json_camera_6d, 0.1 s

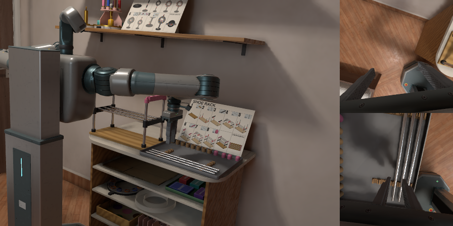R 3 148 1645, -9 97 22, -54 13 -83, 33. L -730 -166 2012, -9 97 22, 99 11 -11, 128. Base. Camera 602, 8 -97 -22
{"right": {"position": [0.003, 0.148, 1.645], "rotation": [0.834, 0.192, -0.518, -0.545, 0.135, -0.828], "gripper": 0.033}, "left": {"position": [-0.730, -0.166, 2.012], "rotation": [0.128, -0.206, 0.970, 0.988, 0.111, -0.107], "gripper": 0.128}, "base": [0.000, 0.000, 0.000]}

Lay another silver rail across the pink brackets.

{"right": {"position": [0.021, 0.158, 1.636], "rotation": [0.835, 0.183, -0.519, -0.545, 0.137, -0.827], "gripper": 0.016}, "left": {"position": [-0.730, -0.166, 2.012], "rotation": [0.128, -0.205, 0.970, 0.988, 0.111, -0.107], "gripper": 0.128}, "base": [0.000, 0.000, 0.000]}
